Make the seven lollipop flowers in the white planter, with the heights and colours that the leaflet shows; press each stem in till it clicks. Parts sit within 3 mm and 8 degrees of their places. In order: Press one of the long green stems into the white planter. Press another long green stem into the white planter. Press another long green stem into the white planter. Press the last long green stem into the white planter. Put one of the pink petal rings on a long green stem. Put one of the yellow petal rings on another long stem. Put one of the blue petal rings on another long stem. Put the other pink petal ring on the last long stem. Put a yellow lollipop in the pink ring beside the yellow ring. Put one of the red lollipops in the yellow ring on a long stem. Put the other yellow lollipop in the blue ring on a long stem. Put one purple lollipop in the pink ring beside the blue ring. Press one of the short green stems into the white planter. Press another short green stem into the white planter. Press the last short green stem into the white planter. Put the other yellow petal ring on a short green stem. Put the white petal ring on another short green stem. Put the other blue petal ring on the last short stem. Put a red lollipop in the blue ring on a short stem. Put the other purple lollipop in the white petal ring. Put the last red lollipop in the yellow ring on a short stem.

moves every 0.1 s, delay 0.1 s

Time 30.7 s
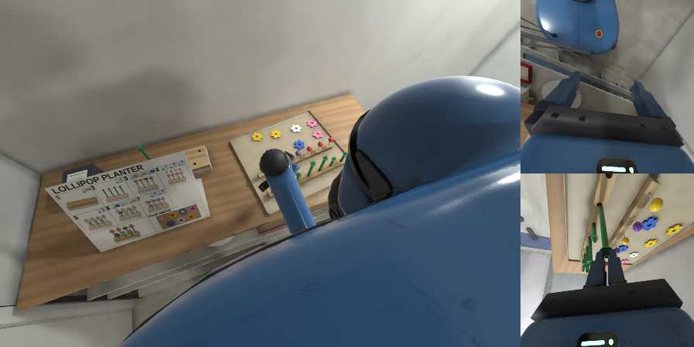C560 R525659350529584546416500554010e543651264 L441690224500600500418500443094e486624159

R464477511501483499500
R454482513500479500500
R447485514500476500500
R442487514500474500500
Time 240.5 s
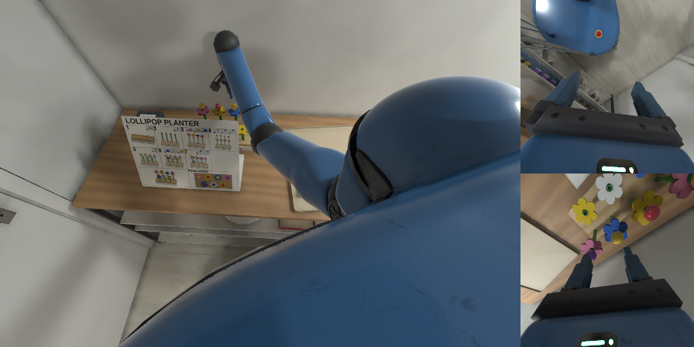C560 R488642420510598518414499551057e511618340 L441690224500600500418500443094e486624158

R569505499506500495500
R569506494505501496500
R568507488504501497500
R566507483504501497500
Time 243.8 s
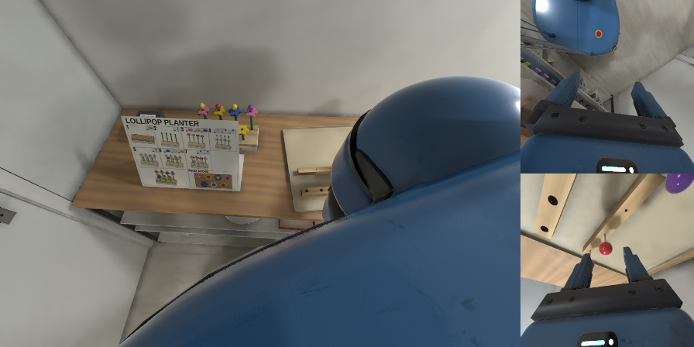C560 R623677369520594527421500561054e559646297 L441690224500600500418500443094e486624159

R500511500
R500506500
hold
hold
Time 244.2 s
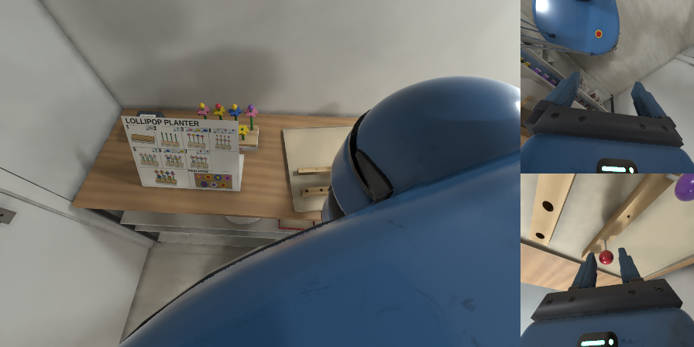C560 R623681369520594527421500561041e558646296 L441690224500600500418500443094e486624158

hold
R500500500501500500460
hold
hold
hold
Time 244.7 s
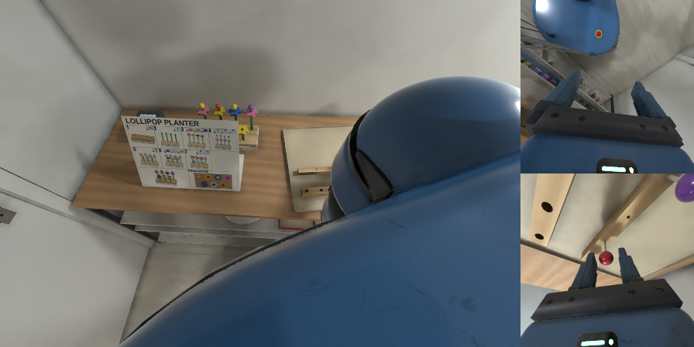C560 R623681369520594527421499561041e558647296 L441690224500600500418500443094e486624158

hold
hold
hold
hold
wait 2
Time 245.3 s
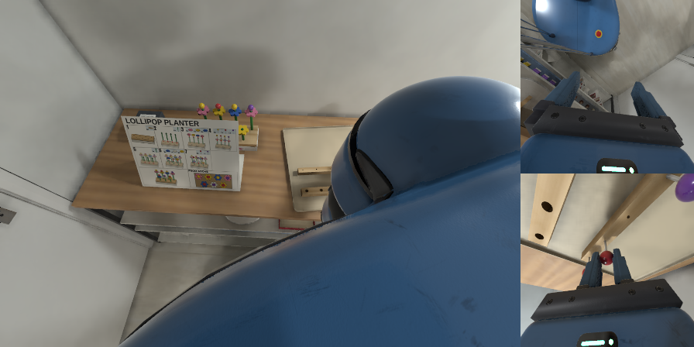C560 R623681369520594527421499561023e558647296 L441690224500600500418500443094e486624159

R500497500
R500492500
R500485500
R500480500
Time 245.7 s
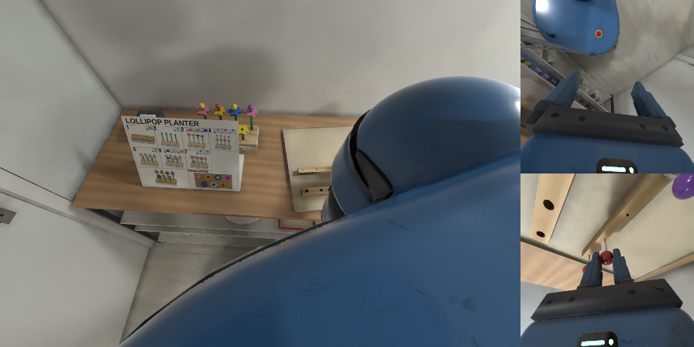C560 R623678369521594527421499561023e558646297 L441690224500600500418500443094e486624158

R495476501500498500500
R487474504500495500500
R473474508500490499500
R458476512500483499500
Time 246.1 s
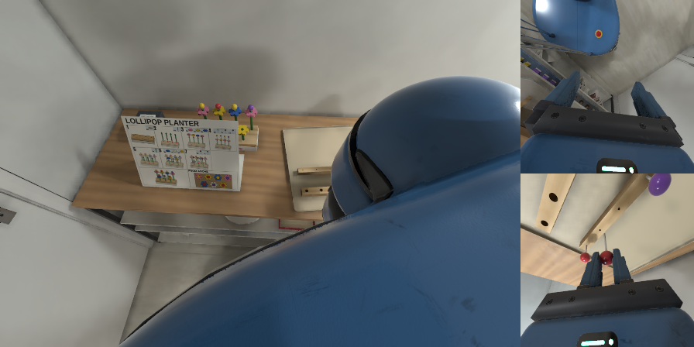C560 R616667370519594529416500555023e558646299 L441690224500600500418500443094e485624159

R446479514501479500500
R438482516502477500500
R435484517502475500500
R435486517502475500500
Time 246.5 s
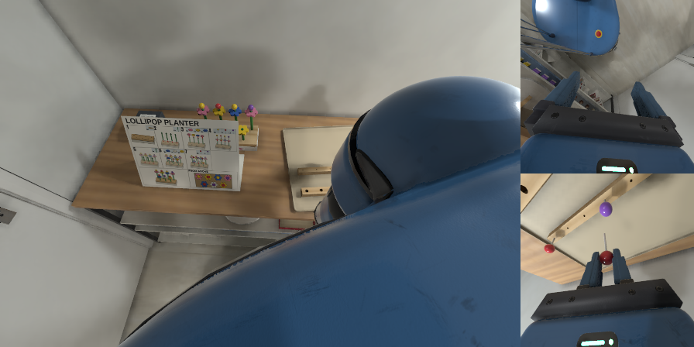C560 R591658377509593536403501523023e552647298 L441690224500600500418500443094e486624158

R434488517503475500500
R433488517504475501500
R433488517504475501500
R433489516503475502500
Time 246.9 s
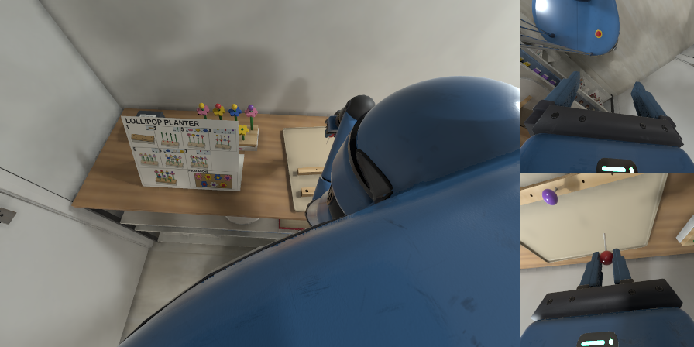C560 R562653385495591541401501486023e545648300 L441690224500600500418500443094e485624158

R433490516503475502500
R433490516503475502500
R432491516503475502500
R432491515502475502500
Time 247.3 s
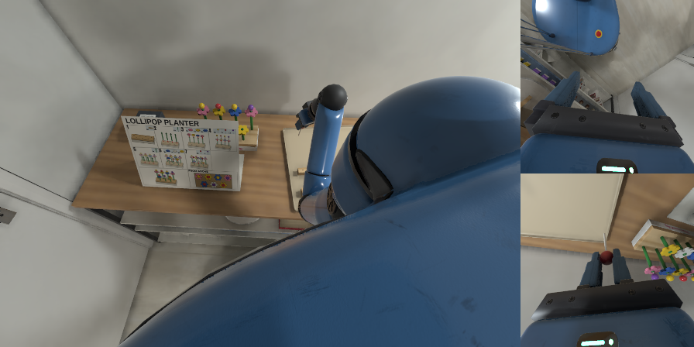C560 R533648392478589540413500451023e540646306 L441690224500600500418500443094e486624158

R433491515501475501500
R433492515501475501500
R433493514500475501500
R435493513500475500500
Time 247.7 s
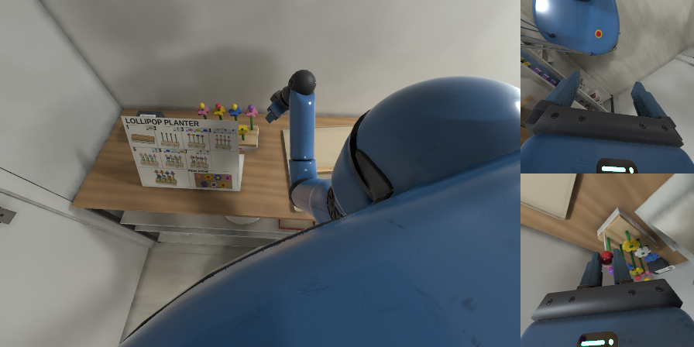C560 R504645398464589529437500423023e532641317 L441690224500600500418500443094e486624158

R437493512500474500500
R440493510499474499500
R443493508499475498500
R446494507500475498500
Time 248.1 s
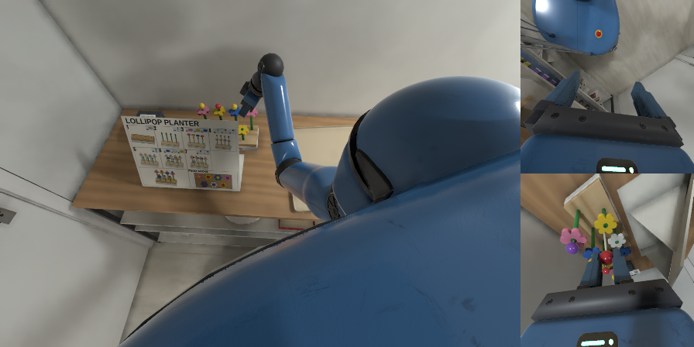C560 R478642402458590513471500404023e521631329 L441690224500600500418500443094e486624158

R450495505500475497500
R454495503500475496500
R458496502500475496500
R462498500500477497500
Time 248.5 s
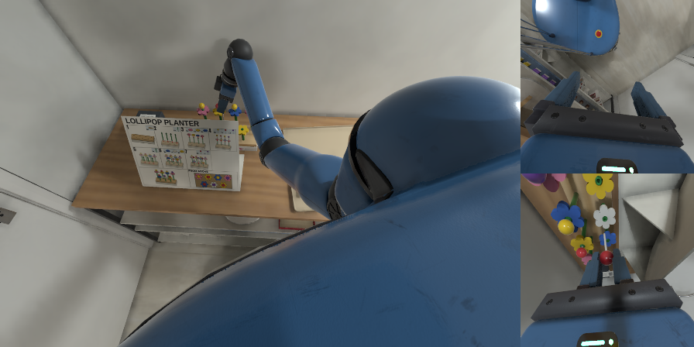C560 R457640404461592496509500400023e509618339 L441690224500600500418500443094e486624158

R469502499501480497500
R476506499501483497500
R483509499501487498500
R489513499501492499500
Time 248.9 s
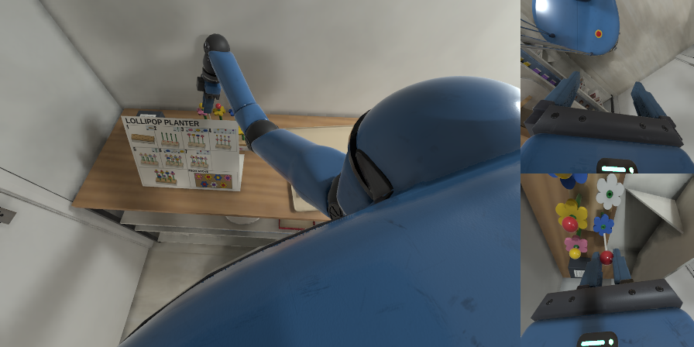C560 R446643404467594487535499406023e501609343 L441690224500600500418500443094e486624158

R494514500501496500500
R499511500
R501507500
R500505500
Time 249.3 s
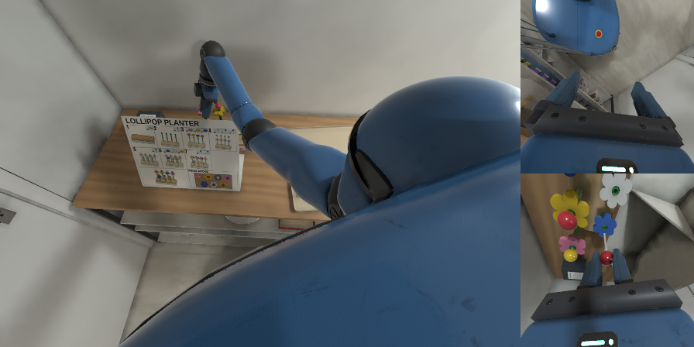C560 R445648403468594487538500408023e501609342 L441690224500600500418500443094e486624158

R500503500
hold
R500501500
hold
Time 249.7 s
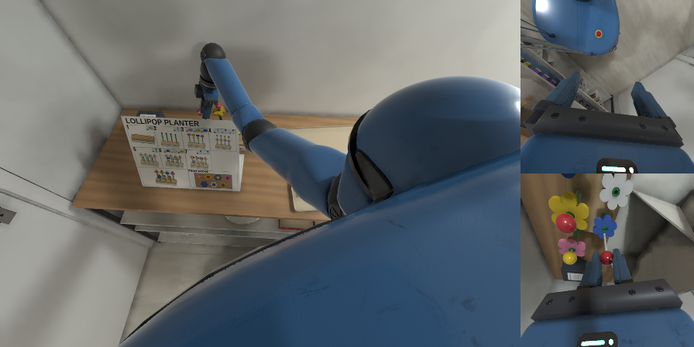C560 R445649403468594487538500407023e501609342 L441690224500600500418500443094e486624158

hold
hold
R501503499
R501507499
R501508500
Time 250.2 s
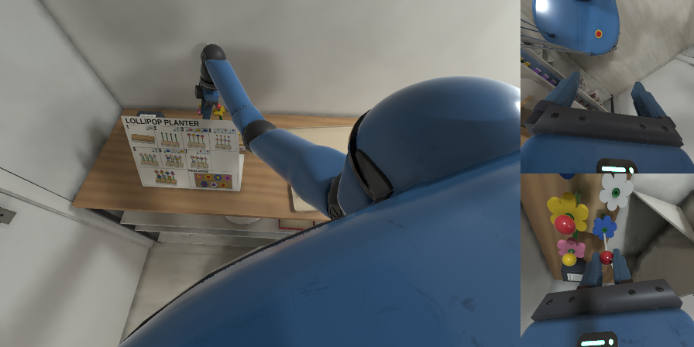C560 R445651403468594487538500407023e501610342 L441690224500600500418500443094e486624159

R501508500
R501510500500500499500
R500513500499500499500
R499517500
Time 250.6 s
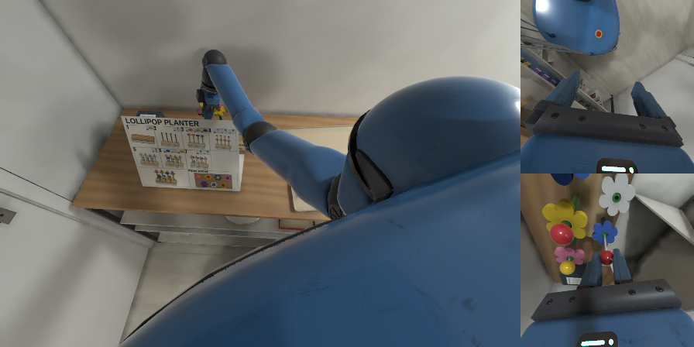C560 R445655403469594486538499407023e501610341 L441690224500600500418500443094e486624158

R499520500499500499500
R500519500
R500515500
R500510500
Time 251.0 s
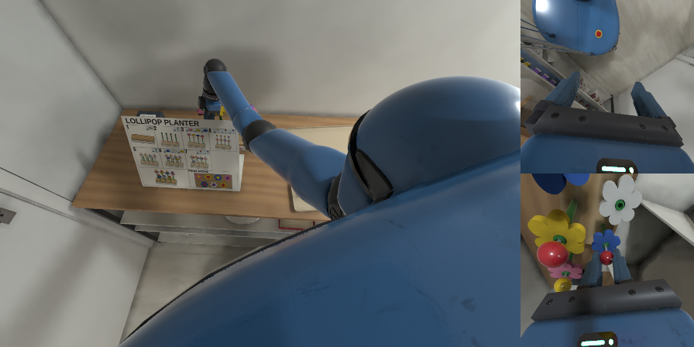C560 R445663403470594485538498408023e501610342 L441690224500600500418500443094e486624158

R500504500
R500501500
hold
hold
R500501500500500500517
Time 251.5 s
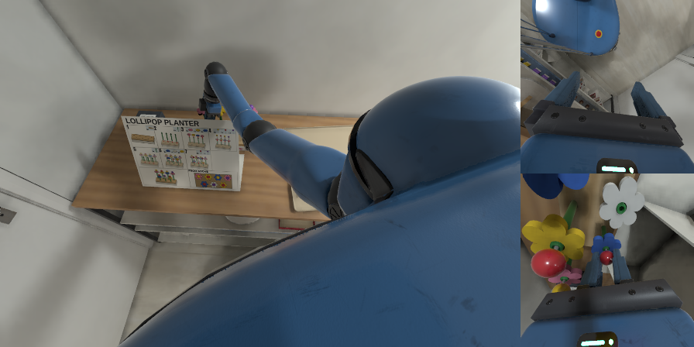C560 R445664403470594486538498408023e501610342 L441690224500600500418500443094e486624159

hold
hold
hold
R500501500
hold
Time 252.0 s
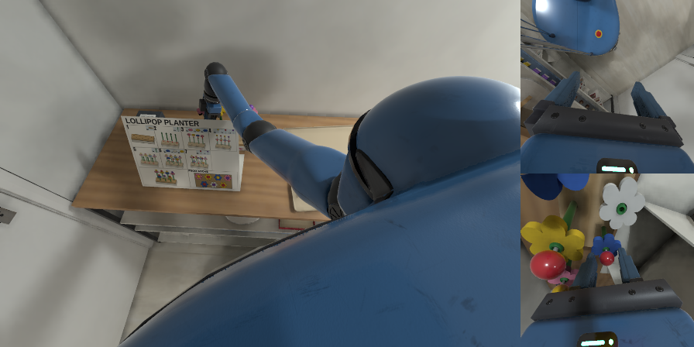C560 R445665403470594485538498408040e501610341 L441690224500600500418500443094e486624158

R500496500
R500490500
R500486500
R500483500
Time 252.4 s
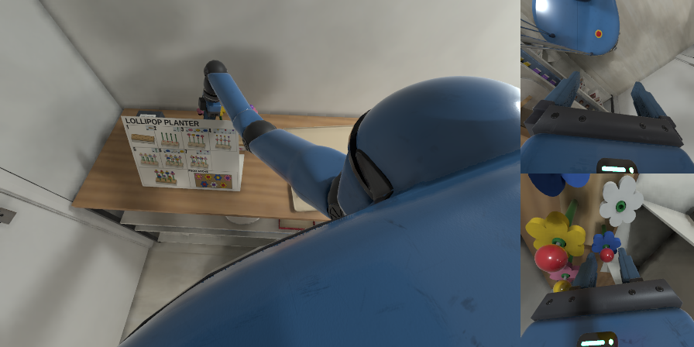C560 R445661403470594486538498407040e501610342 L441690224500600500418500443094e486624158

R503480499500502501500
R509477498499505501500
R519479497499510501500
R528484495499515502500
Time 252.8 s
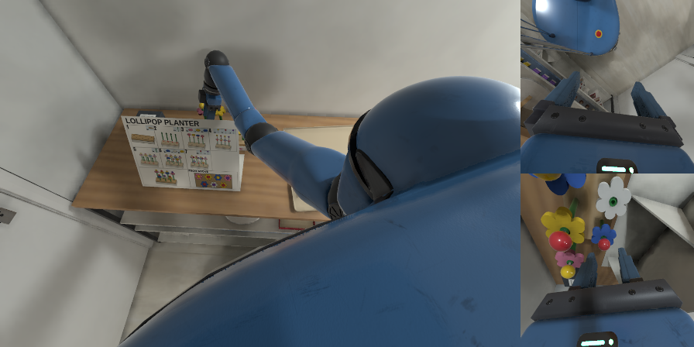C560 R449652403467594488530498405040e504614340 L441690224500600500418500443094e486624158

R536490493499519503500
R541494493499522504500
R545497492500525504500
R546499492500525503500
